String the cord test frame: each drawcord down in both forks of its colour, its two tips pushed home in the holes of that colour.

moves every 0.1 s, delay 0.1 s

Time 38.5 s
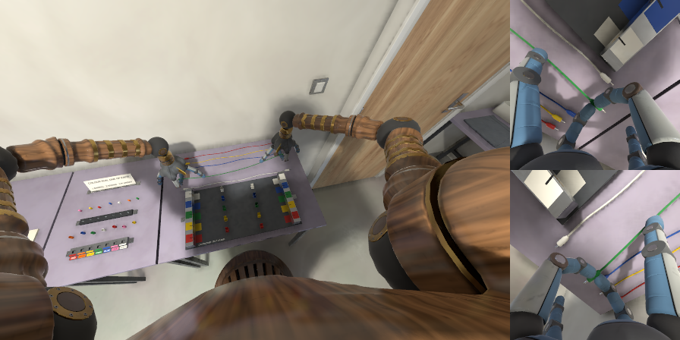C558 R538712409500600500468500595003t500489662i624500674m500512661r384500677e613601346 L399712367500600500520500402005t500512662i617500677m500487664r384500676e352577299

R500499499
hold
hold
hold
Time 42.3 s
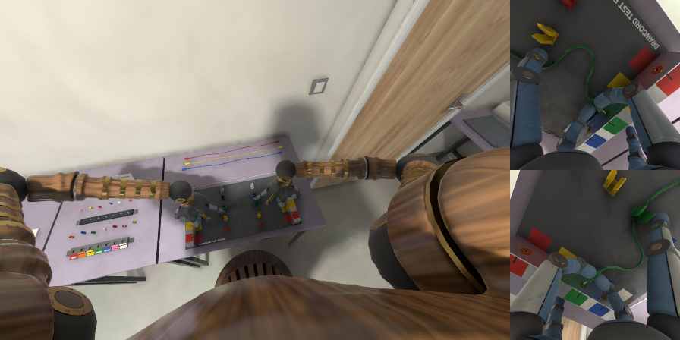C558 R531718344500600500488500599003t500489662i628500672m500512661r384500677e629617324 L431719320500600500511500401005t500512662i617500677m500488663r384500676e349590292

hold
hold
R502500500 L499499499
R504500501 L498499498
R505500501500501500500 L497499498
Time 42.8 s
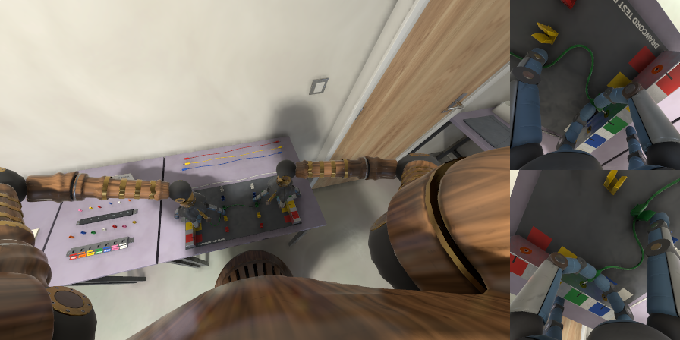C558 R532719344500600500488500599003t500489662i628500672m500512661r384500677e629617323 L431718320500600500511500401005t500512662i617500677m500488663r384500676e349590291

R505500500 L496499498
hold
L498500499
hold
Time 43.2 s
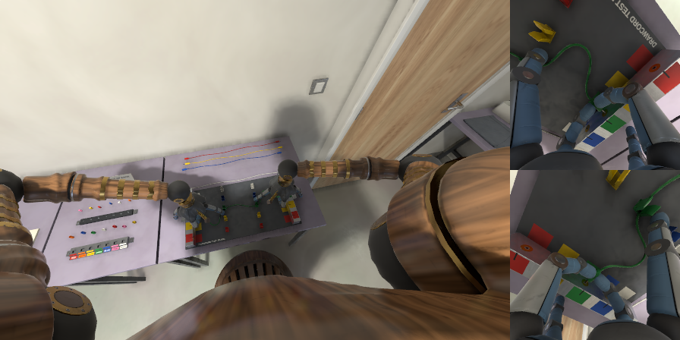C558 R533719344500600500489500599003t500489662i628500672m500512661r384500677e630617323 L430718320500600500511500401005t500512662i617500677m501488663r384500676e348590291

hold
hold
R504499498 L495499500
R507499498 L492500501500499500500
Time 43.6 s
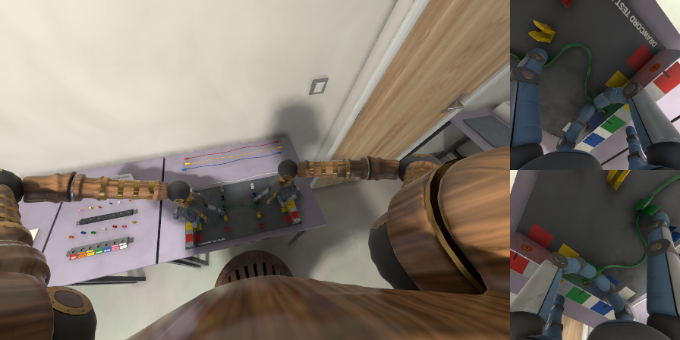C558 R533719344500600500489500599003t500489662i628500672m500512661r384500677e630617323 L430718320500600500511500401005t500512662i617500677m501488663r384500676e348590291

R509500499 L490500501500495500500t500480481i499500501m499530470r501500501
R508500500 L490500500500491500500
R508500502 L490501499500489501500
R508500503m495471472 L489501499500489501500
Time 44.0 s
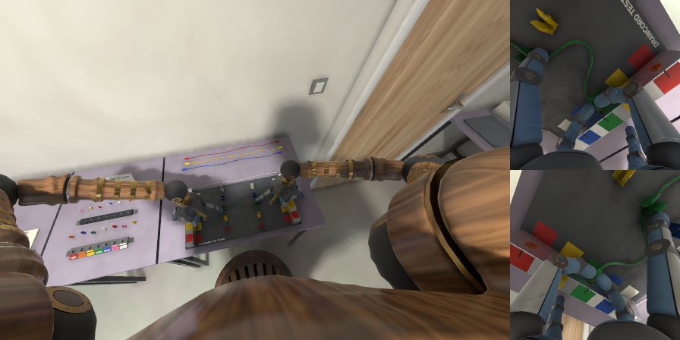C558 R536719344500600500489500599003t500489661i628500672m504511661r384500677e632616322 L427718320501600500522500402004t500512662i616500677m504488663r384500677e346590288

R509500503 L490501499500492501500t500479481m494530471
R507500502 L491501498
R506500502 L491501498m491528473
L494501498500501500500
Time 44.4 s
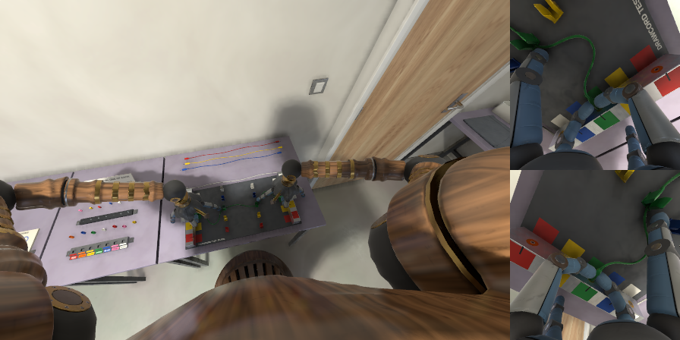C558 R537719344500600500489500599003t500489661i628500672m504511661r384500677e633615321 L426718320500600500529500404003t500512662i616500677m506489662r384500677e345591286

R505500502m493471472 L496501499500505500500
R503500501 L498501500500509501500
R502500501 L499501500500511501500
R501500500 L500501501500511500500e502494507
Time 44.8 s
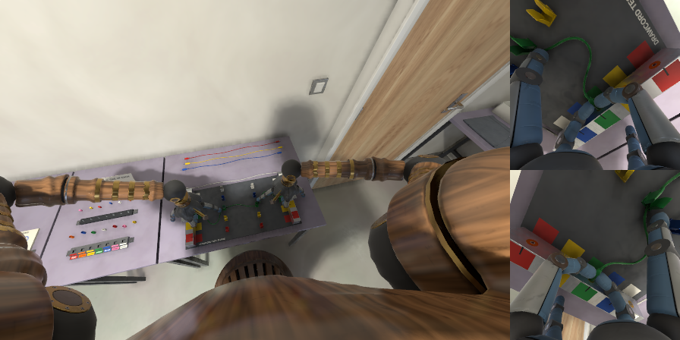C558 R537719345500600500489500599003t500489661i628500672m504511661r384500677e633616321 L426718320500600500520500402003t500512662i616500677m504489662r384500677e346589288

R500500500 L499501501500507500500t501479480m492528473
hold
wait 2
Rt501519484m493471472 Lt501479479m492528473
Rt501519484 Lt501479479
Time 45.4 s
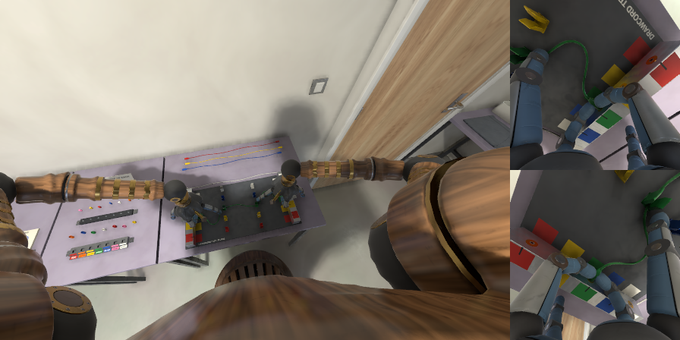C558 R536719345500600500489500599003t500489661i628500672m503511661r384500677e633616322 L426718320500600500513500401004t500512662i616500677m503489663r385500677e347588289

Rt501519484 Lt501479479m492528474
Rt501519483 Lt501479479
Rt501518485m492472474r501500500 L499500501t502480480m492526476
R500499499t502515488i501500499m492476479r502500500 L500500500t501483484i499500500m491521482r502500500
Rt501511492m491481485r502500501 L501500499t502486487m491516487r502500501
R499499499t501509494i501500499m491485488 L502500500t501489490i499500500m490512491r501500500
R498500498t501508495m491487490r499500500 L502500500t502490491m491510493
R498500498t501507495m492488491 Lt501491492m493508494r499500500
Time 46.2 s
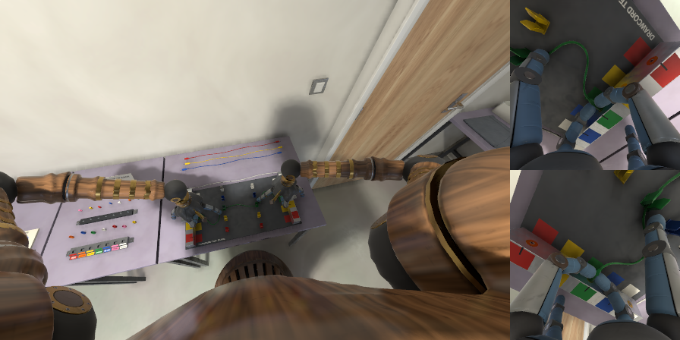C558 R536718344500600500489500599004t500488662i623500675m501512662r386500678e632616321 L427718320500600500512500401004t500512663i614500678m499489663r386500678e347588290

Rt502506496i505500497m494489492 L501500499t501492493i501500500m496507495
Rt502505496i506500496m495490492 Lt501493494m498507496r499500500
Rt501505496m495491493 Lt501493494m499506496
Rt501505497m496491494 Lt501494495m499506497
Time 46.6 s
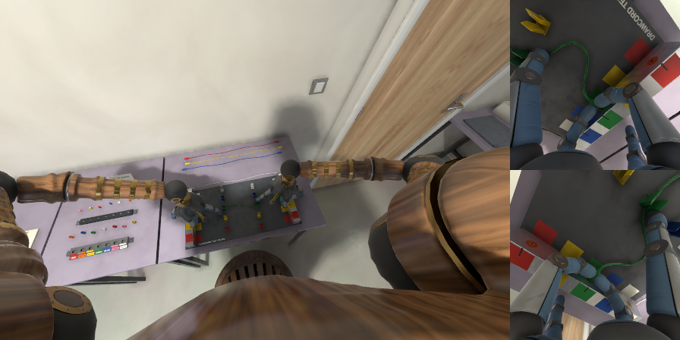C558 R536718344500600500489500599004t500488662i624500674m499512663r385500678e632616321 L427718320500600500512500401005t500512662i615500678m498488663r385500678e347588290

Rt501504497 Lt501494495
Rt501504497 Lt501494495m500505497
Rt501504497m496492494 Lt501494495
Rt501503498i504500498m498494496 Lt501495496m500504498
Rt500501500i501500499m499498499 Lt500498499m500501500
R500500499t500499500i499500500m500501500 Lt500501500m499500500
R500499499t500498500i499500501 L500499499t500502500m500499500
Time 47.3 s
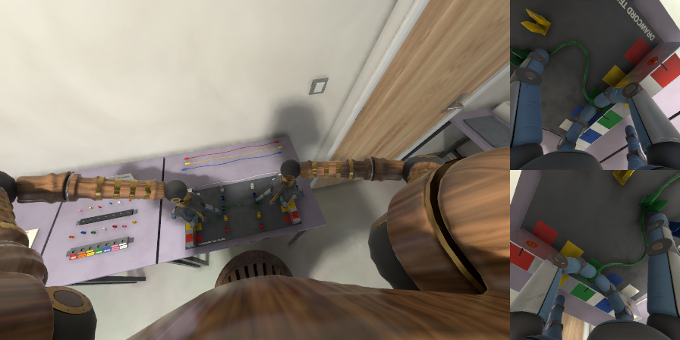C558 R536718344500600500489500599006t500488662i625500673m500513663r385500678e632616321 L427718320500600500512500401005t500512663i615500678m498488663r385500678e347588290

R500497499t500498500m500502500 L500497499t500503500m500498500
R500489499t500497500m499502500 L500489499t500503500m500497500
R500479500i502500499m500502500r496500498e502488507 L500480501i502500499m500497500r498500499
R501471508500499500500t500498500i511500493r484500491 L496472508i516500491m501497500r484500491
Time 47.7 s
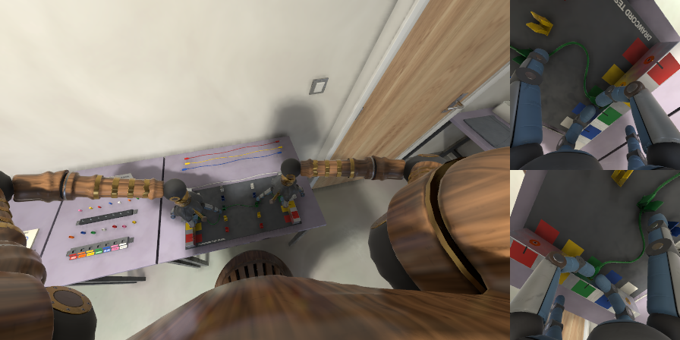C558 R536715344500600500489500599011t500485662i625500674m499515663r385500678e633615321 L427715320500600500512500401011t500516663i615500678m498485663r385500678e347586290

R502469520i510500493r480500488 L490470517500499500500i523500486r477500486
R503480536500499500500i514500489r483500490 L483480531i522500486m501499500r477500485e498478503
R504494548500498500500i510500492r486500491 L477494542500498500500i515500489m501500500r484500489
R504500554500498500500i508500494r490500493 L475501547500497500500i509500493r491500493
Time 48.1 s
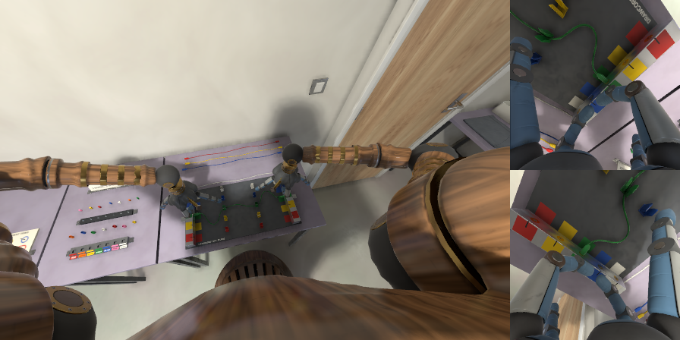C558 R537705356500600500487500599013t500484663i635500667m500516663r365500666e633607327 L421705331500600500513500401014t500516663i638500664m499483663r362500664e345576291

R505500554500498500500r491500493e486490519 L475501547500497500500i506500495r495500496
R505500553501498500500i505500496e485490520 L475500546
R505500553501498500500i505500495e483493519 L474500545501498500500r496500496
R505500552501498500500i505500495r499500499e481496519 L475500545501497500500r497500497
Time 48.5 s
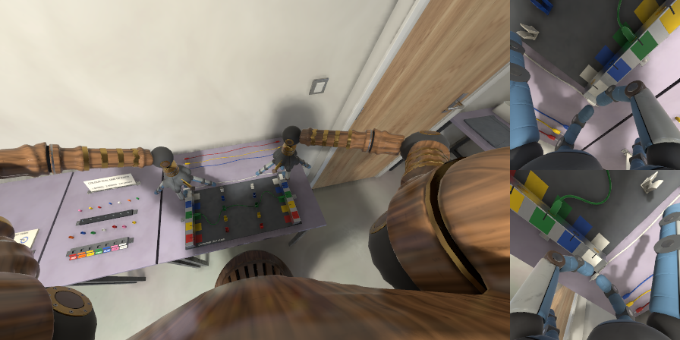C558 R539706383500600499483501599013t500484662i642500661m500516663r354500658e626603336 L409706354500600499517499401014t500516663i645500658m500483663r356500660e348573295

R505501552501498500500i505500496e479497519 L475501546501497500500r497500497
R505504553501498500500i503500497e476499519 L475504546501497500500r496500496
R505506553501498500500i505500496e473501519 L476506546501498501500r496500496
R505509549501498500500e471503518 L477509543501498501500
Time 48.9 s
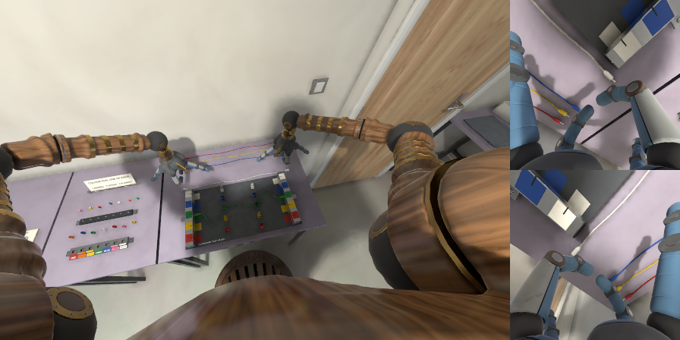C558 R541707407500600499480501598013t500484662i644500659m500516663r354500658e617602344 L397708374501600499521499402014t500516663i645500658m500483663r357500660e353577301

R504511544502498500500e471505516 L479511539501498501500
R503509533e475505513 L483510529501498501500
R502507521 L489506519
R502503509 L495502508
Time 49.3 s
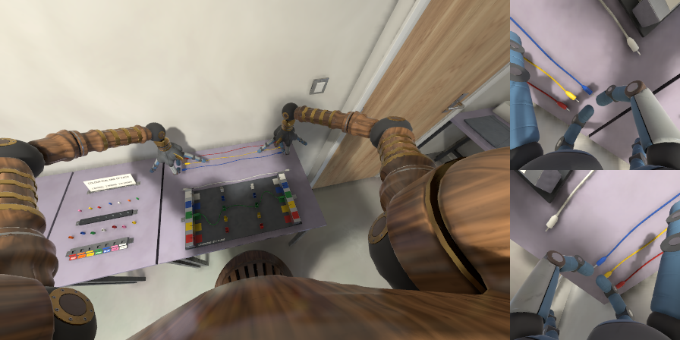C558 R542712422500600499478501598013t500484662i646500657m500516663r354500658e607603348 L390712388500600499524499403014t500516663i645500658m500483663r357500660e359583305

R501500501
hold
hold
L500500499
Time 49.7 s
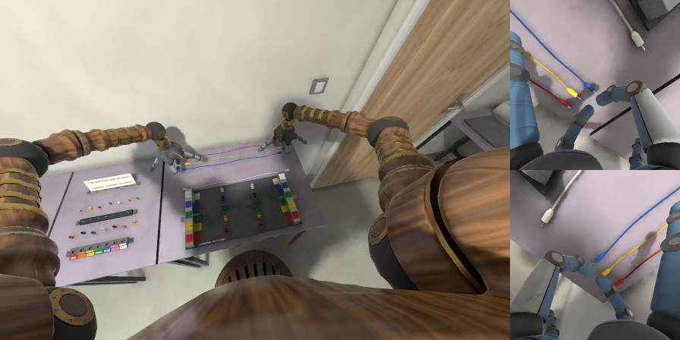C558 R542712423500600500479500598013t500484662i646500657m500516663r354500658e607603349 L390712389500600500524500403014t500516663i645500658m500483663r357500660e359584306

hold
hold
hold
R494507498500499500500t500497501m500503500 L507507501t500503500m500497500
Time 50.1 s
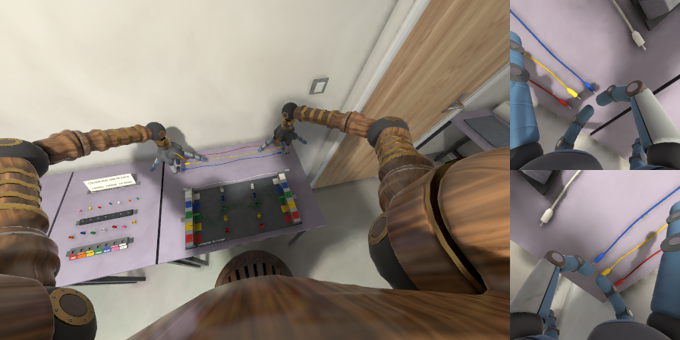C558 R542712423500600500479500598013t500484662i646500657m500516663r354500658e607603348 L390712389500600500524500403014t500516663i645500658m500483663r357500660e359584306

R489516499 L513515504
R490523499t500497500m500503500 L513522504
R494523500 L507524502
R497521498e484511502 L504522500
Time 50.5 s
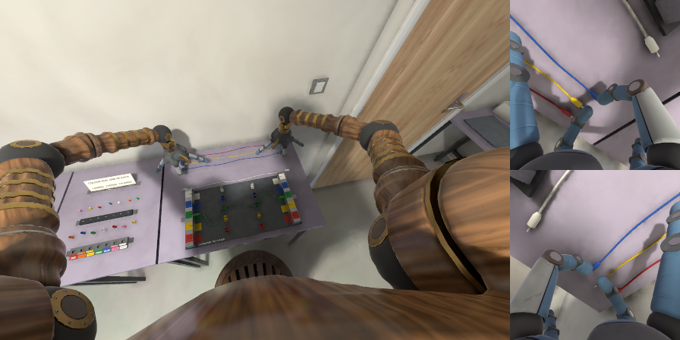C558 R539721423500600500478500597019t500480663i646500657m500519663r354500658e601609349 L394721390500600500524500403019t500519663i645500658m500480663r357500660e365590309

R499516498e487507502 L502516498
R501508498 L500508498
R500502498
Lm502498501
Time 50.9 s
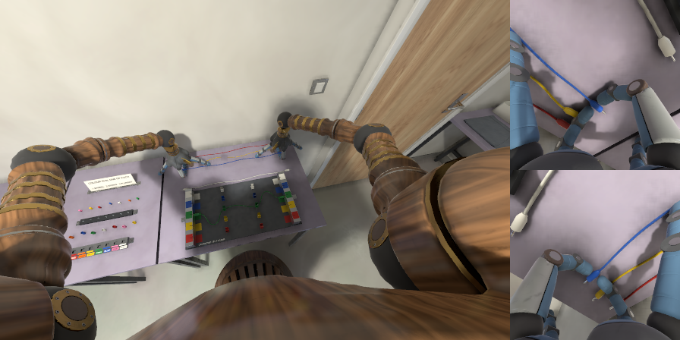C558 R538726423500600500478500597019t500480662i646500657m500519663r354500658e599611349 L394726391500600500524500403018t500519662i645500658m499481662r357500660e366594310

Lt500501501
Rt500502501m500498501 Lt500498501m502501501r497500497
Rt500504501m500496501 Lt500496501m501504501
Rm500495500
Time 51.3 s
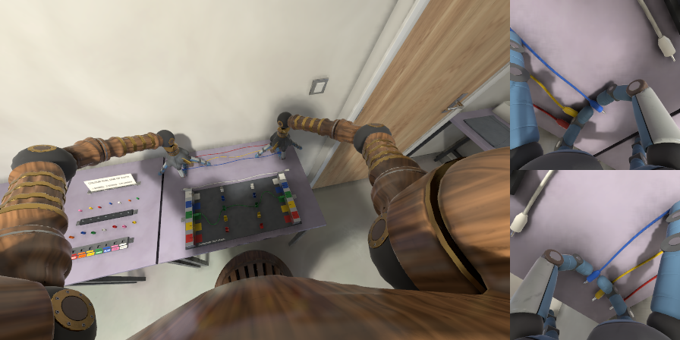C558 R538726423500600500478500597017t500482662i646500657m500518663r354500658e599611349 L394726391500600500524500403017t500518662i645500658m500482662r357500661e367594310

Rt500505500m500495500 L501501499t500496501m500504501
Rt500505500m500495500 Lt500496501m500504501
Rt500502500m500499500 Lt500501500m500500501
Rt500507495i497500503m500488492r502500501 Lt500494494i497500502m500511491r498500498
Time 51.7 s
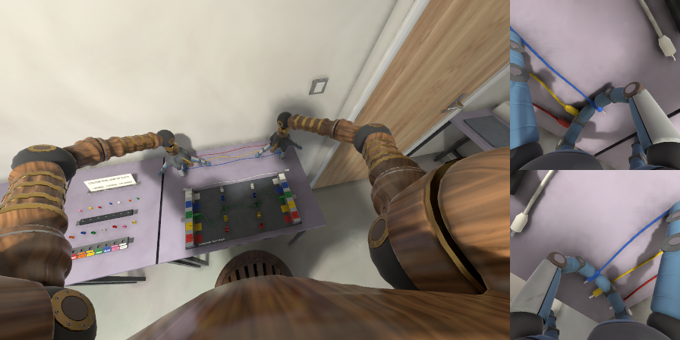C558 R538726423500600500478500597007t500487663i646500657m500514663r354500658e599611349 L394726391500600500524500403008t500513663i645500658m500486663r358500661e367594310

Rt500515487i493500506m500476480r505500504 Lt500486487i494500505m500522480r502500501
R500500499t500521482i493500506m500469471r508500506 L501499498t500480483i492500506m501529472r505500504
R500492499t500520483i492500507r508500506 L501492499m501527474r507500506
R500484498r508500506 L502484499t500482485i492500506m501527475r508500506
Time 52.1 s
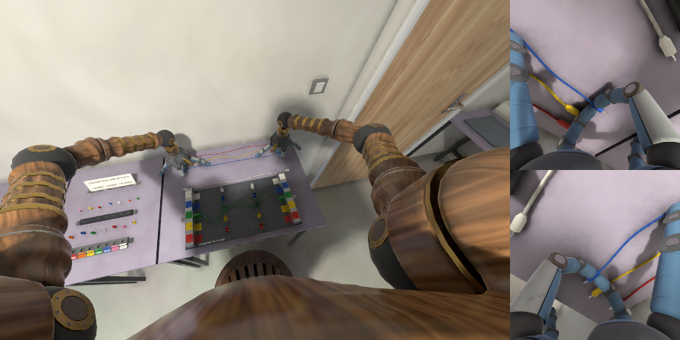C558 R538726423500600500478500597003t500489661i643500660m500512661r360500662e599611349 L394726391500600500524500403004t500512660i642500661m499488660r362500664e367594310

R499476498i492500506r508500506 L502476499i492500506r506500504
R498473498i492500506r508500505 L502472499i492500505
R498475499i492500505r508500505 L501475499i492500505r505500503
R498482499i493500505r508500505e499490505 L501482499i492500505r506500503
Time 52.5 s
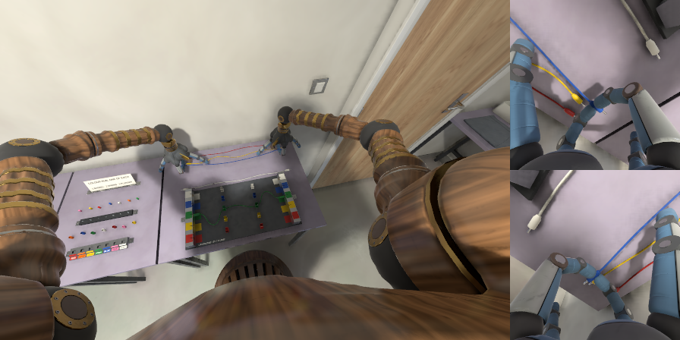C558 R537716423500600501478499597003t500489661i633500668m500512661r370500669e602607349 L395716391500600500524501403003t500511660i632500668m499488660r370500670e364587309

R499490499r508500505 L501491499i492500505r506500503
Ri496500502r509500505 Li492500505r506500503
Ri500500499r507500504 L500499499i492500504r506500503
Li492500504r506500503
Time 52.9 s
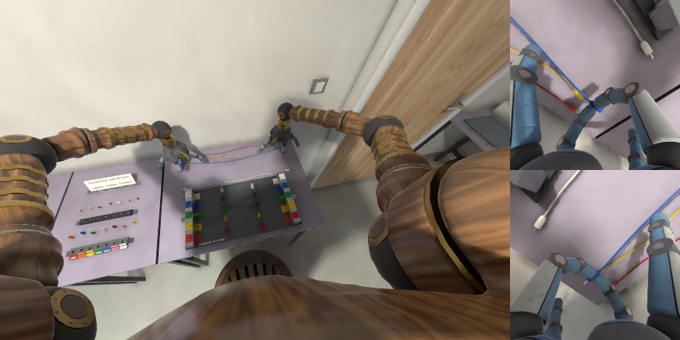C558 R537712423500600500478500597003t500489661i626500673m500512661r380500675e604603350 L395712391500600500524500403003t500511660i623500674m499488660r377500674e362584309

Ri497500502r503500501
Ri492500504 Lr504500502
hold
Ri497500502r501500500
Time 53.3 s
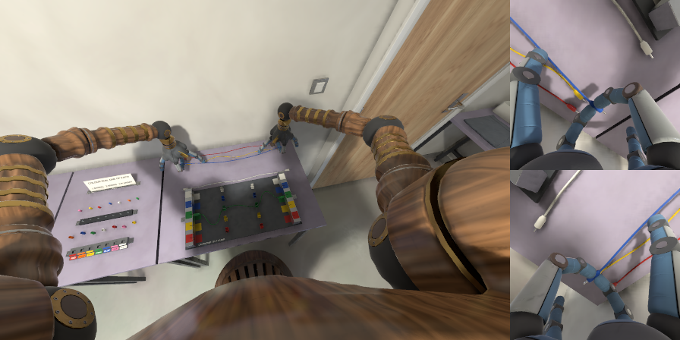C558 R537712423500600500478500597003t500489661i622500675m500512661r384500677e604603350 L395712391500600500524500403003t500511660i616500677m499488660r383500676e362584309

Ri496500501
R501498495 L501498496
R503495486500501500500i498500500 L502495491500501500500
R505490475500502500500i499500501 L502490484500502500500
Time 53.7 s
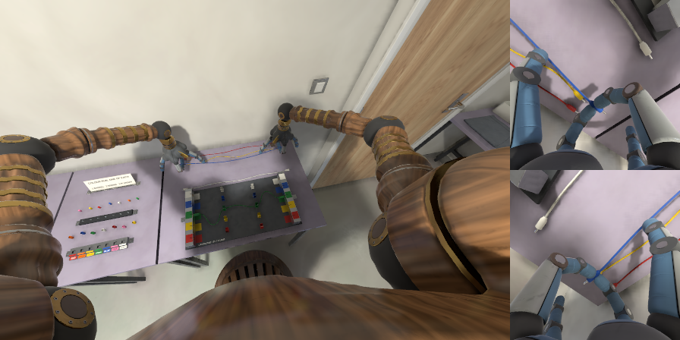C558 R538712421500600500478500598003t500489661i616500677m500512661r385500677e604603350 L396712390500600500523500403003t500511660i616500677m499488660r384500677e362584309

R506486463500503500500e524496488 L503485476500503500500
R508483455500504500500e529494485 L504483471500504500500
R509482451500504500500e529494483 L504482470500505500500
R509483450499504500500e528495481 L505484468500505499500e485489485
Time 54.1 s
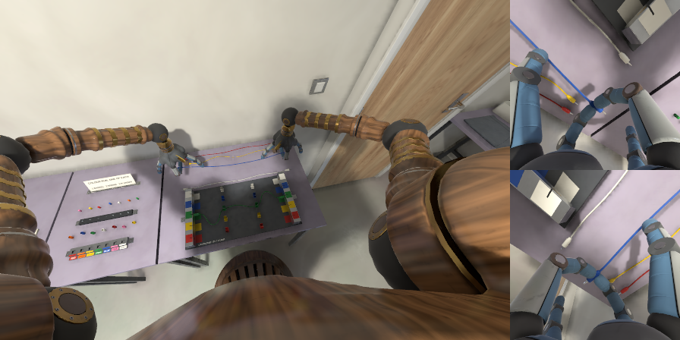C558 R540706405500600501483499599003t500489661i616500677m500512661r385500677e616601344 L397706380499600501518501402003t500511660i616500677m499488660r384500677e356577304

R509486450499503500500e526497480 L505486466499504499500e485490484
R509489449499503500500e524499480 L506489462499503500500e487490484
R510493449e523500478 L507493458499502500500
R512498448498501500500e521502477 L509498454499502500500
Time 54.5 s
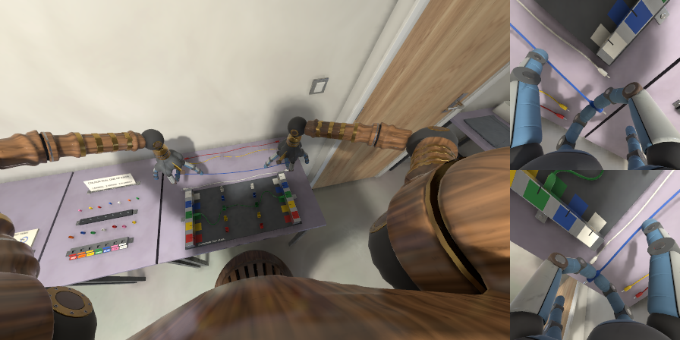C558 R545700381500600501488499599003t500489661i616500677m500512661r385500677e633599331 L400700362500600500512500401003t500511660i616500677m499488660r384500677e347569294

R512501448e521502476 L510501451
R512505450e518503477 L510505450
R511508453e516505477 L509507453
R508513463e510508482 L507513463
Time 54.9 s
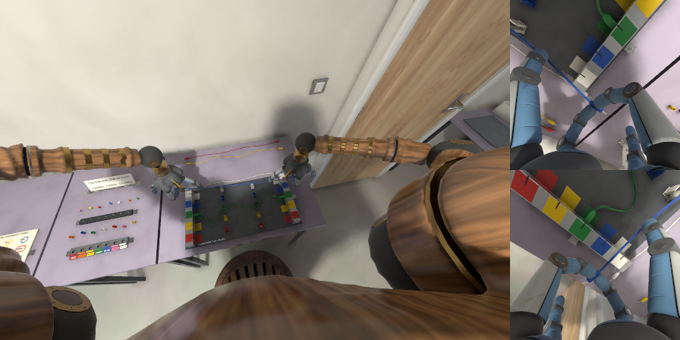C558 R550702359500600501488499599003t500489661i616500677m500512661r385500677e642601320 L404702342500600500511500401003t500511660i616500677m499488660r384500677e342569286

R505520480e501511491 L504520480
R499521493e494512500 L504521493
R492514499e490510507 L508514499
R483505502 L517506498
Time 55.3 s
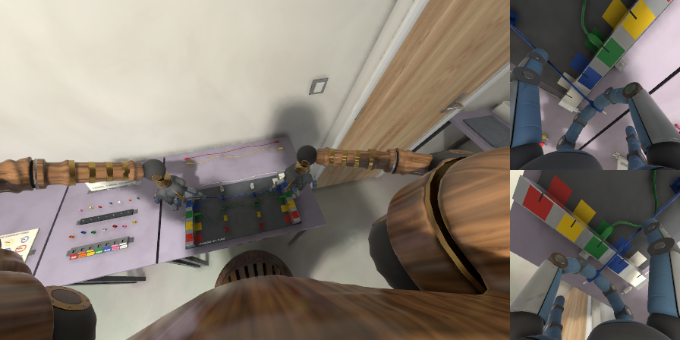C558 R550710354500600500488500599003t500489661i616500677m500512661r385500677e641605318 L407710336500600500511500401003t500511660i616500677m499488660r384500677e342575286

R473501503 L527500496
R464499503 L536499493
R461499504 L540499492
R465503505501500500500 L535503494
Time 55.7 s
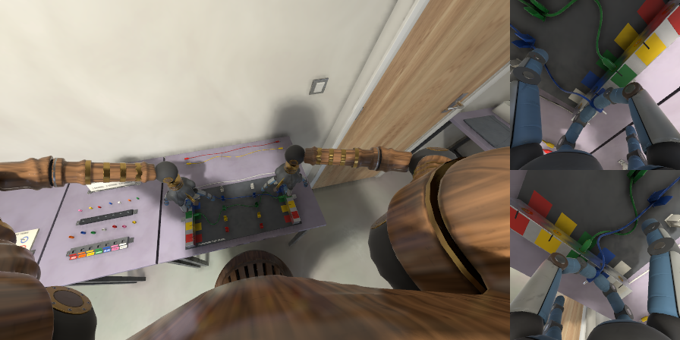C558 R538710356500600500488500599003t500489661i616500677m500512661r385500677e634610324 L419710335500600500511500401003t500511660i616500677m499488660r384500677e346578291

R475512503e477512515 L525512496e512521510
R485517501 L514518497e509522505
R494517500 L506519498
R499513499 L501514498
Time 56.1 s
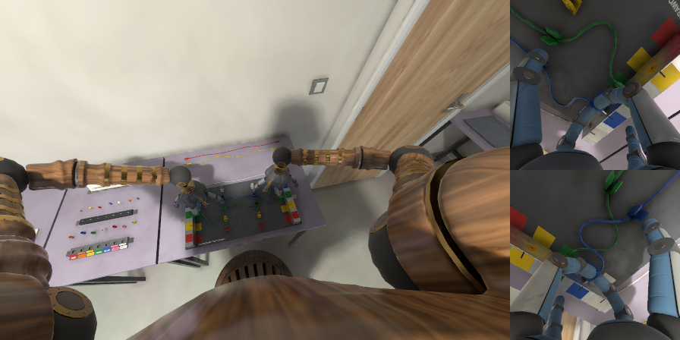C558 R528717357500600500488500599003t500489661i616500677m500512661r385500677e624616329 L429717333500600500511500401003t500511660i616500677m499488660r384500677e352588296

R501507498 L500507498
hold
hold
hold
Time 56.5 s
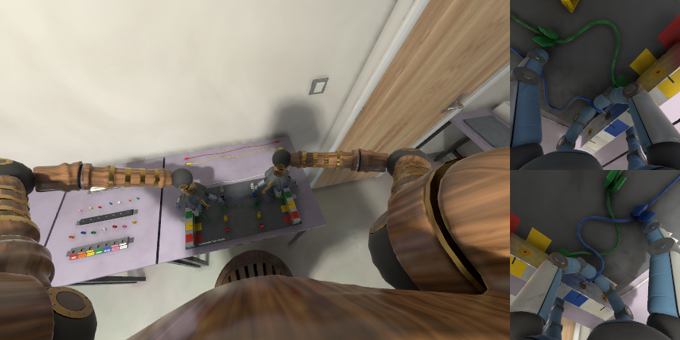C558 R528719357500600500488500599003t500489661i616500677m500512661r385500677e624617329 L429719333500600500511500401003t500511660i616500677m499488660r384500677e352589296

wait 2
R502498500 L498499500
R504498501 L495499500
R505498501 L494499499
R504499500 L495499498
